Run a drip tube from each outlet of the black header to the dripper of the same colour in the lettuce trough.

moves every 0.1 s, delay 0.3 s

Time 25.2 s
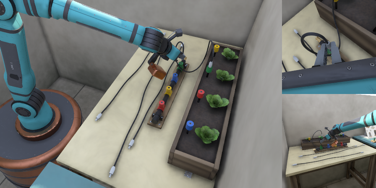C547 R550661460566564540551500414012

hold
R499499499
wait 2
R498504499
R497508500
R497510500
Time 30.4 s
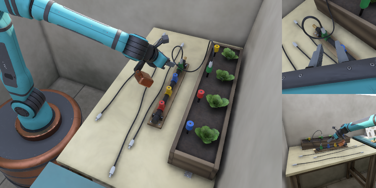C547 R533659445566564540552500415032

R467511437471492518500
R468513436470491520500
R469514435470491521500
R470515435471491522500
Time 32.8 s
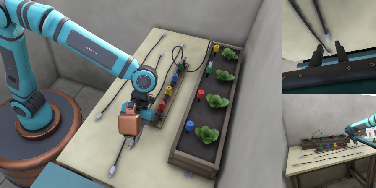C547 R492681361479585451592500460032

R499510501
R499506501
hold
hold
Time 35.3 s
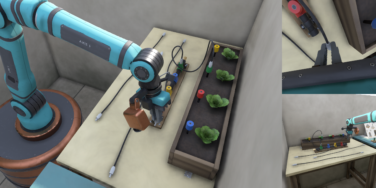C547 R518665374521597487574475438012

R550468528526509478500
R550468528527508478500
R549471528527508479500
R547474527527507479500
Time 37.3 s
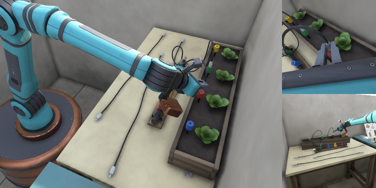C547 R559644397576554537544500410012

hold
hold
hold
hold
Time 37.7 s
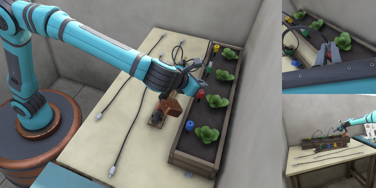C547 R559644397576554537544500410012

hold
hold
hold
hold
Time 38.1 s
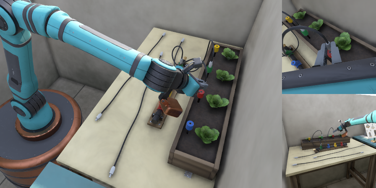C547 R559644397576554537544500410012

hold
R498502503
R497505504
R497508505
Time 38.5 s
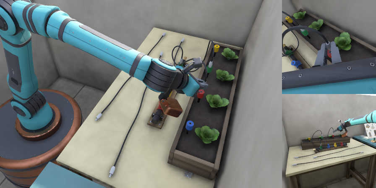C547 R559644397576554537544500410012

R498509503
R499509502
R500509501
R499509501
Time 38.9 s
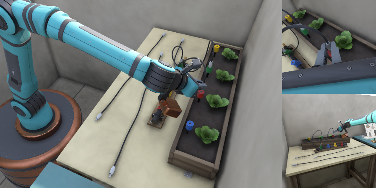C547 R559646398576554537544500410012

R499510501
R499512501500500501500
R499516501499500503500
R500516501499500504500
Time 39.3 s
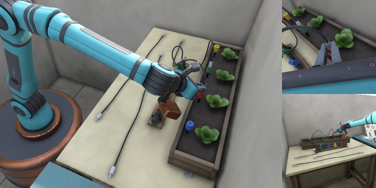C547 R559650398576553537544499410012

R500517501
R500515501
R500514501499499504500
hold
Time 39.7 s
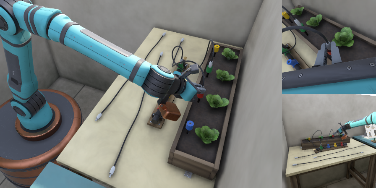C547 R559652398576554536544499410012

hold
hold
hold
hold
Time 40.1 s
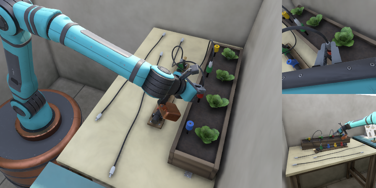C547 R559652398576553537544500410012

hold
R499507501499500503500
R499502501499500502500
R499498501500500501500
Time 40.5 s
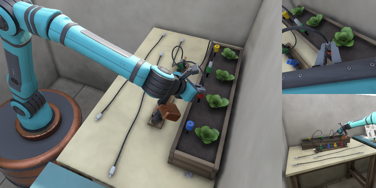C547 R559652398576553537544500410012

R499496501
hold
hold
R499495501500500500520
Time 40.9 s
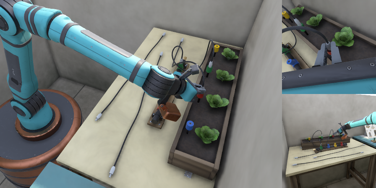C547 R559652398576554537544500410012

hold
hold
hold
R498499500
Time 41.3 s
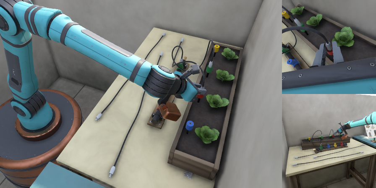C547 R559651398575554537544500410029

R493499498499500500500
R486499494497500501500
R474501485491498505500
R462505476484497509500
R451512468478495513500
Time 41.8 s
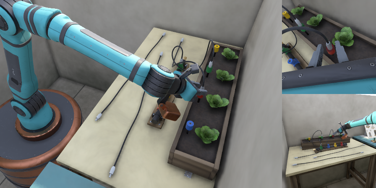C547 R558651398575554537544500410032

R444516463474494515500
R441519460472493517500
R440520457471492519500
R440520456472491520500
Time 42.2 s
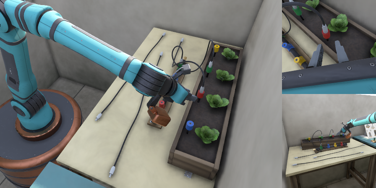C547 R546653390568567529548489413032

R440521455472491521500
R440520454473490522500
R440519454473490522500
R440518454475489523500
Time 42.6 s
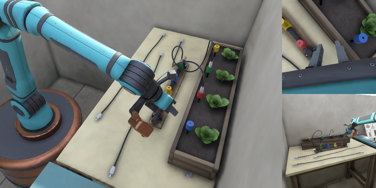C547 R527660376551585511560474424032

R440518454475489524500
R440517454476489525500
R441516453477489526500
R442516455478489527500
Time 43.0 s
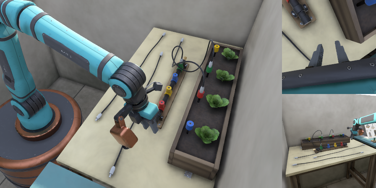C547 R508667361529595489575470440032

R446516456479489527500
R453517462481490526500
R462516468483492524500
R473514478487494518500
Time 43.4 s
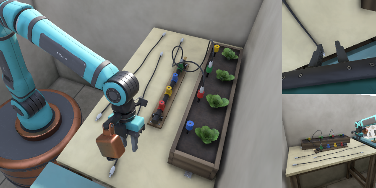C547 R487673344502594465590483459032

R483511486492496512500
R491507494496498507500
hold
hold
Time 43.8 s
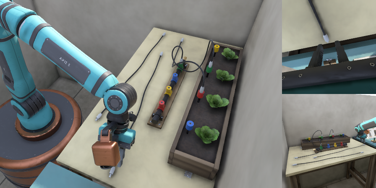C547 R477678336486586451594497467032

hold
hold
R499504500499500500500
R499510499
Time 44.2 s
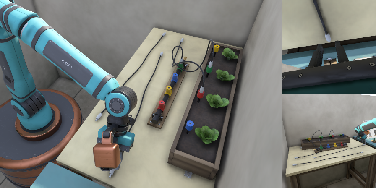C547 R476680335483584449595500469032

R499515499
R500515499499500500500
R499513500
R499509501
R499505501
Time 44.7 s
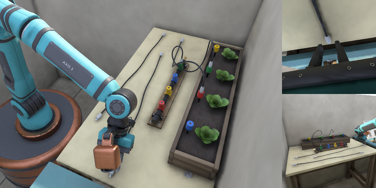C547 R476682334483584449595500469032

R500502501
R500501501
hold
R499499501500500500468
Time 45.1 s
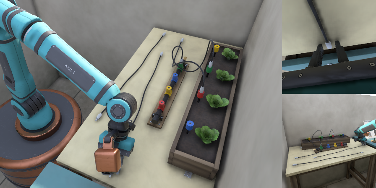C547 R476686334483584448595500469032

hold
hold
hold
hold
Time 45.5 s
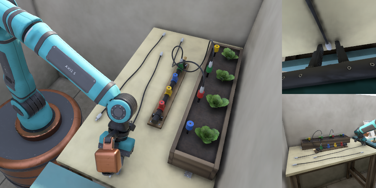C547 R476687334483584448595500469027

hold
R501494502501500499500
R503488504502501497500
R510479508506503492500
R517471512510505486500
R527465515515506480500
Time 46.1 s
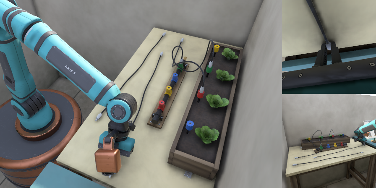C547 R476687334483584448595500469012

R535463518518508477500
R541463519520509476500
R545464519522509476500
R547465519523510476500
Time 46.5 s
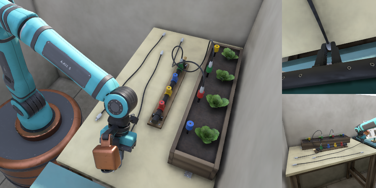C547 R481679337492590457593491464012

R548465518524510476500
R549466519525510477500
R550466518525509477500
R551467518526509478500
